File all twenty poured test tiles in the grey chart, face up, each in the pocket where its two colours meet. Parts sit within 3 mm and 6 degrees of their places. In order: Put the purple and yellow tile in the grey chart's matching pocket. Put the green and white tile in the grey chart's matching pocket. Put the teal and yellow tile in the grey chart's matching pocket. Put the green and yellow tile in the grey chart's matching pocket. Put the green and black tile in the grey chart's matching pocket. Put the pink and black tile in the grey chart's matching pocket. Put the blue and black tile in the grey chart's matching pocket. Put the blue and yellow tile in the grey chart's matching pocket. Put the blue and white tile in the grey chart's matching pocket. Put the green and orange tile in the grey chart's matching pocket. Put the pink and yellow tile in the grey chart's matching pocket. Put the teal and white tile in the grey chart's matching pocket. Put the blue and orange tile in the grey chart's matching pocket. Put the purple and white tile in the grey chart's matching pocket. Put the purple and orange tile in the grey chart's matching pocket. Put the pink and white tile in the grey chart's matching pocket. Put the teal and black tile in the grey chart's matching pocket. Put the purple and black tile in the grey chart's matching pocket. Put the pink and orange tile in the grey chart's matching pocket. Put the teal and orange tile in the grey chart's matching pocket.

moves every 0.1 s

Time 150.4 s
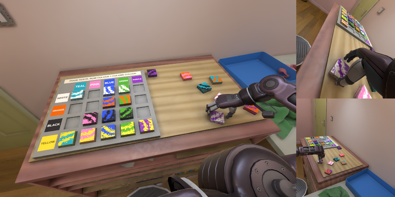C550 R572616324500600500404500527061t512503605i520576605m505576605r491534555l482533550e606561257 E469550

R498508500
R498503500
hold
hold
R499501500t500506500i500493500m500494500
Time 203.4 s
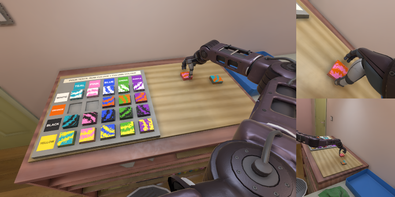C550 R552613393500600500477500597061t513503605i520576605m505576605r492534555l482533550e584557309 E469550

R500513499
R500507499
hold
R499500499
hold
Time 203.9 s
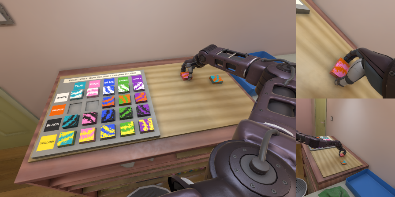C550 R553617392500600500477500597061t513503605i520576605m505576605r492534555l482533550e583558310 E469550

hold
R499500499t500510500i500487500m500488500
R499501499
Rt500510500i500488500m500488500
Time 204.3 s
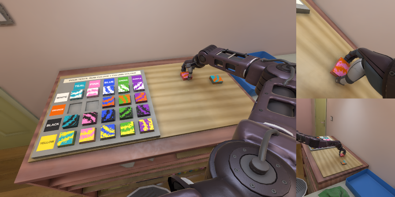C550 R553617393500600500477500597048t513507605i521567606m505567606r492534555l482533550e583558310 E469550

Rt500501500i499499500m500500499
Rt500509500i499497500m500497499r500500499l500500499
Rt501516498i499493499m500494498r500500497l501500498
R499496499t501519498i499491499m500492499
R499492499i499490498m500491498l501501498
R499484499t501518497i499489498m500490498r500500498l501500498
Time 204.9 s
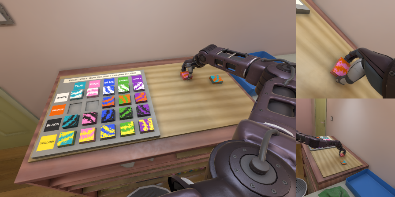C550 R552616392500600500477500597047t513508605i520568605m505568605r492534553l482533548e583557310 E469550

R497478498501499500500r500500498l500500498
R486475493500495500500i499490499r500500498l500500498
R471477486500489500500
R456480480500484500500m500492498r500500498l500500498
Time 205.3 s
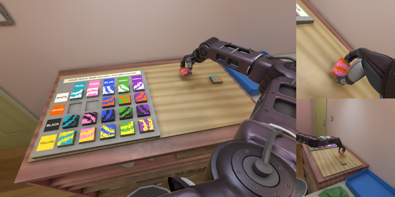C550 R548608390500600500471500596047t513508604i520567605m505567605r492534551l482533546e584556309 E469550

R447486475500481500500
R443490474500480500500
R442493473500479500500t501519498r500501498l500501499
R444494474500479500500e489498511
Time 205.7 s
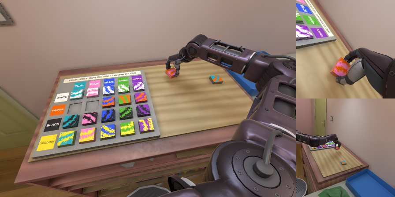C550 R527604381500600500447500585047t513508604i520567605m505567605r492534549l482533544e583556311 E469550

R443495473500479500500
R443496473500479500500
R443498473499479500500
R444498474499479500500
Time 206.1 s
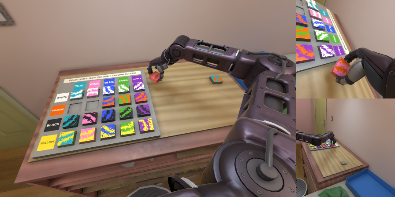C550 R506602371501600501426500567047t513508604i520567605m505567605r492535548l482534543e576556316 E469550

R443499473499479500500
R443499473500479501500
R442500472500479501500e466503518
R443501473500479500500e464501517
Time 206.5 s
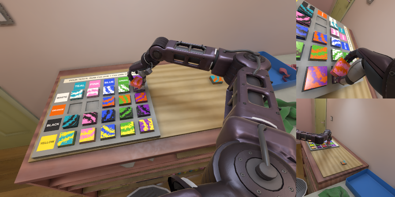C550 R484602362500600500410500544047t513508604i520567605m505567605r492535548l482534543e565558323 E469550

R443501473500479500500e458503517
R444502474500480500500e459503514
R444503473500479501500
R444504474500479501500
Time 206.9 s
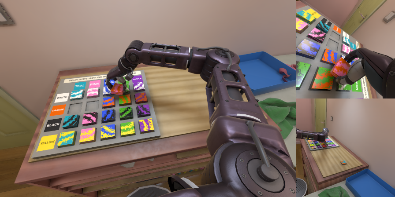C550 R462603352500600500402500517047t513508604i520567605m505567605r492535548l482534543e548558329 E469550

R445505474500480500500
R450507476500482500500
R457507478500485500500
R467508483500488501500
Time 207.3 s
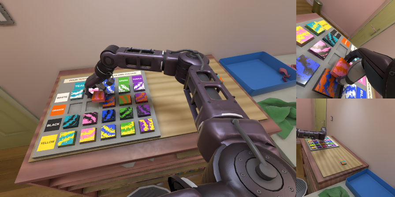C550 R443606343501600500400501492047t513508604i520567605m505567605r492535548l482534543e530562331 E469550

R475508487501491501500
R484508492501494501500
R491506495500497500500
R496504497
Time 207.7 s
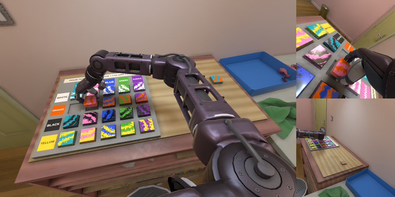C550 R435609340500600500401500483047t513508604i520567605m505567605r492535548l482534543e522564330 E469550

hold
R500500499501500500500
hold
hold
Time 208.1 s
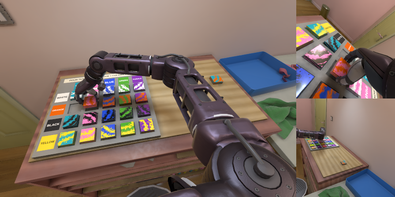C550 R435610340500600500401500483047t513508604i520567605m505567605r492535548l482534543e522565330 E469550

R499505498
R498510498500499500500e499503499
R498513498e498504499
R499510499
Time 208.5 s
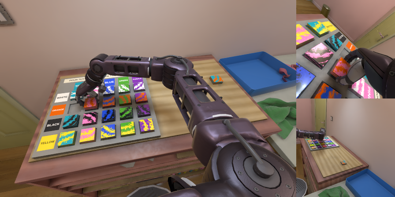C550 R435613340500600500402500482047t513508604i520567605m505567605r492535548l482534543e521566330 E469549

R500507499
R500505499i500491499m499492499r500501499l500501499
hold
hold
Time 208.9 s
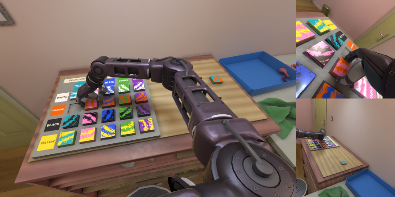C550 R435615340500600500402500482047t513507604i520567605m505567605r492535547l482535543e521567330 E469550

hold
R499503499t500510500i500496500m500496500
R499504499t501500500i499500500m501500500
Rt500498500i500502500m500502500
Rt500496500i500505500m500505500
R500502499t500494500i500510500m500509500r500500501l500499502
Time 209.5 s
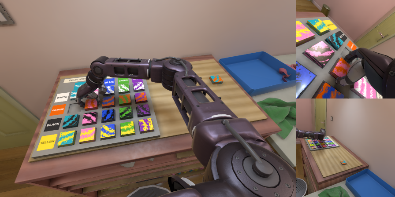C550 R434615340500600500402500482051t513505604i520568605m505568605r492535547l482535543e520567330 E469550

R500500499i500511500m500510500r500499505l501498503
R500492499t499495500i500510500m500509500r500499504l500499503
R502484499500501500500t499501500i500506500m500507501
R515478503500505500500i500499500m500501500r500498503l500499504
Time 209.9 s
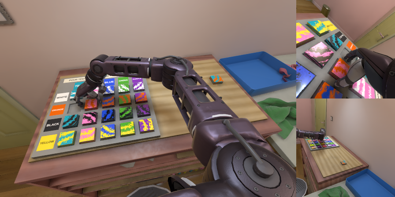C550 R435612340500600500402500482067t513499605i520580605m505579605r492534551l482534546e521565330 E469550

R531479508500510500500t500503500i500497500m500498500
R546484512500514500500i500496500m500497500
R554488514500516500500m500498500r500500501e555488499
R557492515500517500500l500500501
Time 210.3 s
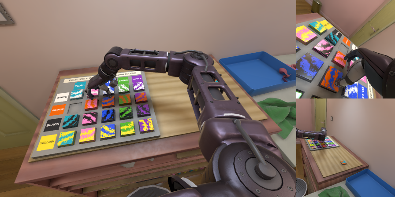C550 R450606344500600500400500498062t512502605i520576605m505577605r492533554l482533549e537561331 E469549

R558494516500518499500m500499500r500501501
R559495516500518499500
R558496516500517500500r500501501
R558497516500517500500
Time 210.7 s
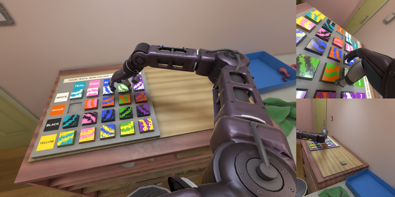C550 R473604350500600500402500522061t513502605i520576605m505576605r492533555l482533550e559559326 E469550

R558498516500518500500
R558498516499518499500
R558498516500518499500
R557498516500517499500
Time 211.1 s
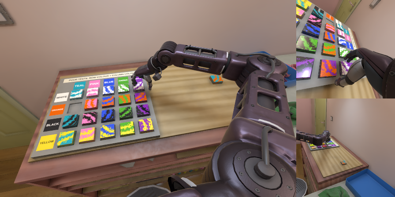C550 R495603357500600500411500545061t513502605i520576605m505576605r492534555l482533550e575557317 E469550

R557499516500517500500
R558500516500518500500
R558500516500518500500
R558500516500518499500
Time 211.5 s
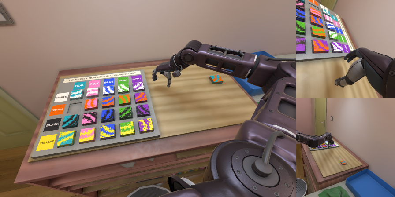C550 R518603363499600500424499564061t513502605i520576605m505576605r492534555l482533550e587555306 E469550

R558500516500518499500
R558501517500518499500
R558501517500517500500
R557502516500517500500
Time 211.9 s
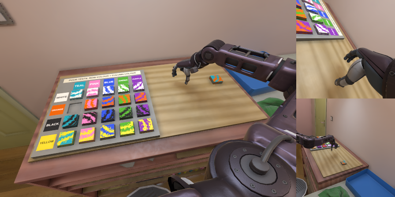C550 R540603370500600500441500581061t513502605i520576605m505576605r492534555l482533550e594552298 E469550

R557502517500518500500
R557503516500518499500
R557503517501518499500
R557504516501518499500
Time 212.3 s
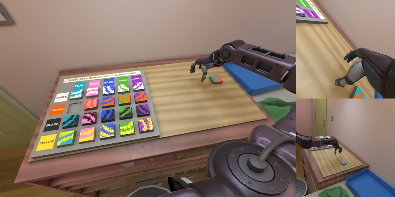C550 R563604376500600500461500592061t513502605i520576605m505576605r492534555l482533550e596551294 E469550

R557505516500517499500
R551506515500516500500
R545507513500514500500
R534508510501511499500
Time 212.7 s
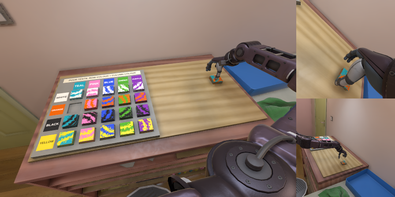C550 R583607382499600500482500598061t513502605i520576605m505576605r492534555l482533550e596551294 E469550

R526508507500508499500
R515508504500505499500
R508506502
R502504501
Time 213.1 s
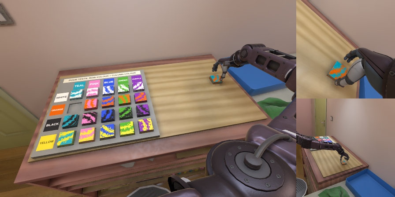C550 R591610384500600500490500599061t513502605i520576605m505576605r492534555l482533550e595552296 E469550

R500501500
hold
hold
R498499499500501500500
hold
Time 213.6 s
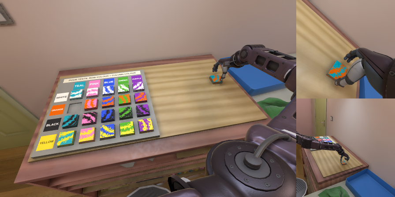C550 R592610384500600500490500600061t513502605i520576605m505576605r492534555l482533550e595552296 E469550

R498503499
R499510499
R499515500
R499516500
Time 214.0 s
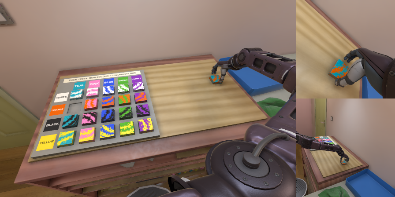C550 R591615384500600500491500600061t513502605i520576605m505576605r492534555l482533550e594553297 E469550

R499511499
hold
hold
hold
hold
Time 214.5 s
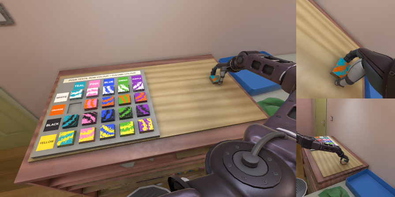C550 R591617384500600500491500600061t513502605i520576605m505576605r492534555l482533550e594553297 E469550

R499500500t500506500i500494500m500494500
R499501500t500512500i500488500m500488500
Ri500488500m500488500
Rt500501500i500488500m500488500
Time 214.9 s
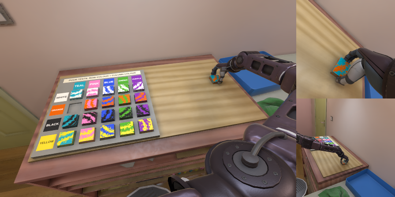C550 R592617384500600500491500600048t512507605i520568605m505568606r492534555l482533550e594554297 E469550

Rt500506500i499498500m500499500
Rt501515499i499497500m500497499r500500498l501501498
R499497499t502524497i499496499m500496498
R499492499t502521497i499494499m500494498r500500497
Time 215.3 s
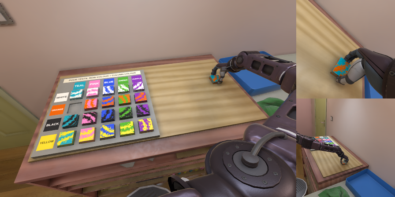C550 R592617384500600500491500600047t513509605i520569606m505569606r492534553l482533548e594554298 E469550

R499485500t501520497i499490498m500490497l500500498
R496479498501499500500t501518497i499488498r500500498
R483476495501496500500r500500498l500500498
R467478490500491500500i499490499r500500498l500500498
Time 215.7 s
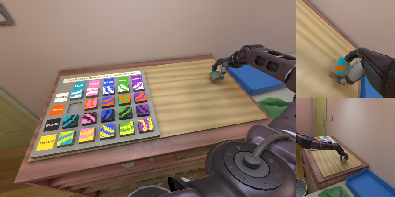C550 R588609383500600500487500599047t513509604i520568605m506568605r492534551l482533546e595552295 E469550

R451483486500487500500
R443487484500485500500t501520497r499500498l500501498
R438491482500484500500
R438493482499483500500
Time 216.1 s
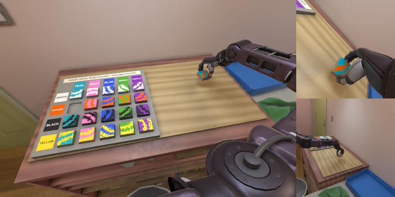C550 R567605377501600501468500595047t513509604i520568605m506568605r491534549l482534544e596550293 E469550

R437495482499483500500r500501499l500501499
R438495483500483501500
R437496483500483501500
R437497482500483501500
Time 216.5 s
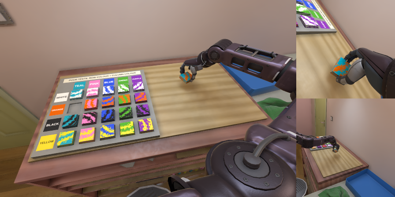C550 R543603371500600500448500585047t513509604i520568605m506568605r492535548l482535543e594551296 E469550

R437498482499483500500r500501499
R438498482500484500500
R438498482500484500500
R438498482500483500500e477509526
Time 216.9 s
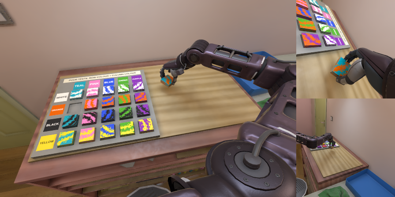C550 R520602365500600500430500572047t513509604i520568605m506568605r492535547l482535543e588555305 E469550

R438498482500483500500e473508527
R438498483500483500500e470509527
R438500482500484501500e466510527
R438500482500483501500e464508526
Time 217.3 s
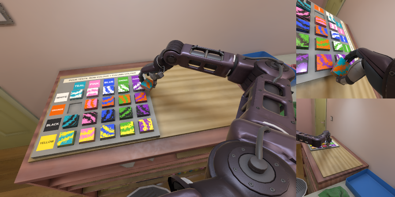C550 R496602358500600500416500555047t513509604i520568605m506568605r492535547l482535543e577559315 E469550

R438500482500483500500
R439500482500484500500
R438501482500484500500
R439501482500484500500
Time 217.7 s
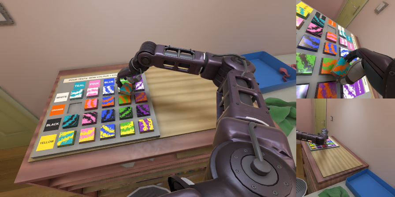C550 R473602352501600500406501535047t513509604i520568605m506568605r492535547l482535543e560562325 E469550

R438501482500483500500
R438502481500483501500
R438503481500483501500
R439503481500484501500e443504505
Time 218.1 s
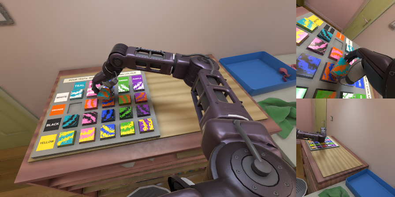C550 R449604345500600500401500513047t513509604i520568605m506568605r492535547l482535543e539565330 E469550

R440504482500484500500e442501501
R440505482501484500500
R445506483501485500500
R452506485501487501500
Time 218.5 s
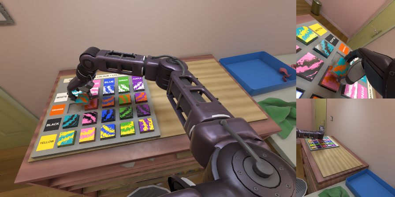C550 R427606339501600500400501492047t513509604i520568605m506568605r492535547l482535543e517566329 E469550

R463506489500490501500
R472507491500493501500
R482507494500496500500
R490507496501497500500
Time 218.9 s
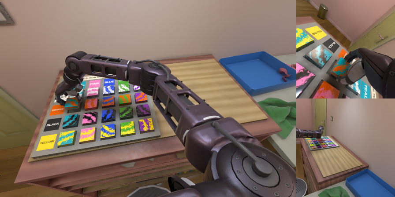C550 R417609337501600500401501483047t513509604i520568605m506568605r492535547l482535543e504567325 E469550

hold
R499501498
hold
hold
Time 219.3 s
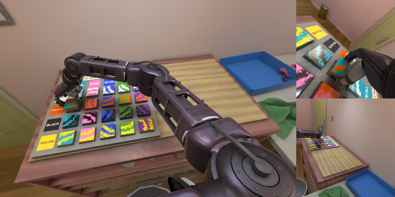C550 R417609336500600500402500482047t513509604i520568605m506568605r492535547l482535543e502568325 E469550

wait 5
R500504499
R500510499500501500500
R500512499
R500510499
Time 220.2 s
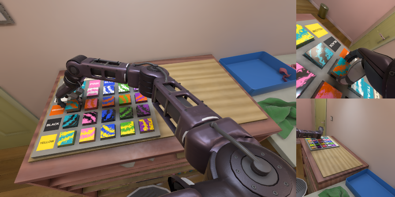C550 R417612337500600500401500483047t513509604i520568605m506568605r492535547l482535543e503569325 E469550

R500507499i500490499m499491498r500501500
R500505499
hold
hold
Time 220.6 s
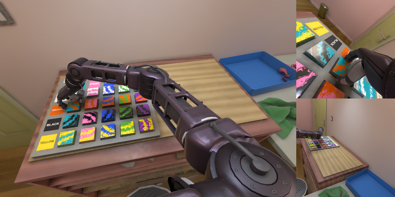C550 R417614337500600500401500483047t513509604i521568605m505568605r492536547l482535543e502570325 E469550

R500503499t500515498i500493499m500493499
Rt500505500i500498500m500498500
R500503499t500499500i500501500m500501500
Rt500497500i500503500m500503500
R500501499t500495500i500505500m500505500
R500497499t500494500i500509500m500508500r500498502l500498502
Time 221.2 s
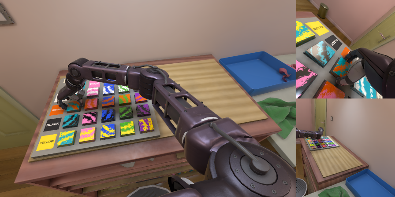C550 R417614337500600500401500483052t513505604i521570605m505571605r492536547l482535543e502571324 E469550

R499485499i499509500m500508500r500499503l500499502
R499474499t500499500m500504500r500498506l500498504
R500477498i499500500m500500501
R500489498i500498500r500500503l500500502e501490502
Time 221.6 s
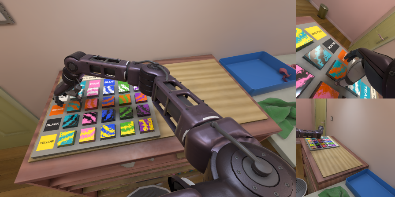C550 R417608337500600500401500483064t513502604i520578605m505577605r492534553l482533547e503567325 E469550

Rr500500502l501500501e500497500
Rm500499500r500500502l501500501
Rl500500501
Rl500500501
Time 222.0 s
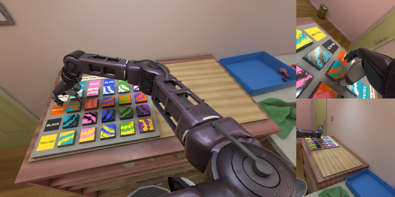C550 R417607337500600500401500483061t513502604i520576605m505576605r492534555l482533548e503567325 E469549

R502494499t500489499i500511500m500512500l500500502
R504484499500501500500t500487499m500514500
R513472499500503500500
R526464499500506500500i500503499
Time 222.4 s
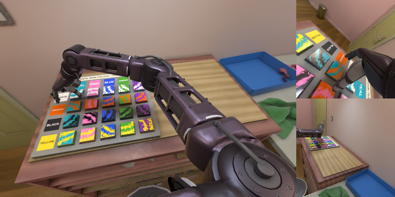C550 R420601337500600500401500486081t513490603i520587605m505589606r492534555l482533550e505564326 E469550

R540463499500509500500e544479515
R549467500500512500500
R553475500500513500500
R555479500500514500500
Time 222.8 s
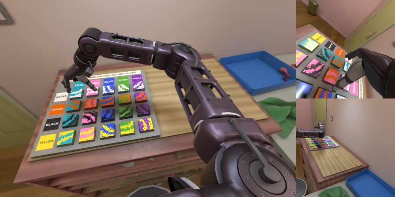C550 R438588337500600501400500501081t513489603i520587605m505590605r492534555l482533550e523557331 E469550

R557483499499514500500
R558486499499514499500
R558489500499514499500
R558491500500514499500
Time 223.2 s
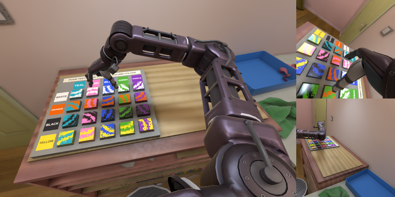C550 R460583337500600500402500520081t513489603i520587605m505590605r492534555l482533550e545554330 E469550

R558492500500514500500
R559493500500514500500e557492479
R559495500499514499500
R559497500499514499500
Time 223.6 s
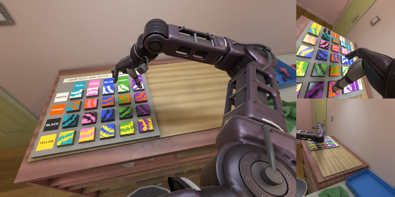C550 R483581337500600500407500538081t513489603i520587605m505590605r492534555l482533550e566552322 E469549

R559498500500514499500
R559500500500514499500
R558501500500514499500
R558503500500514500500
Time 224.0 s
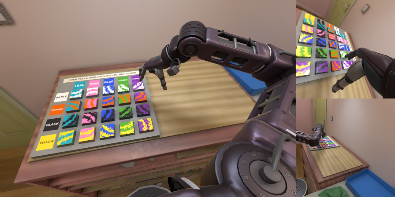C550 R506581337500600500416500555081t513489603i520587605m505590605r492534555l482533550e586551308 E469550

R554504500500513500500
R548506500500512500500
R539507500499510499500
R530509500499508499500
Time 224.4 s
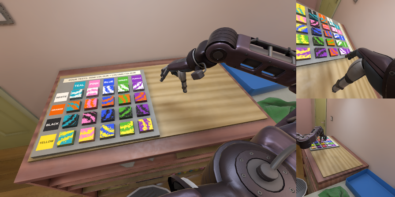C550 R523584338500600500425500567081t513489603i520587605m505590605r492534555l482533550e598550291 E469550

R520509500500505499500
R511509500500503500500
R505506500
hold
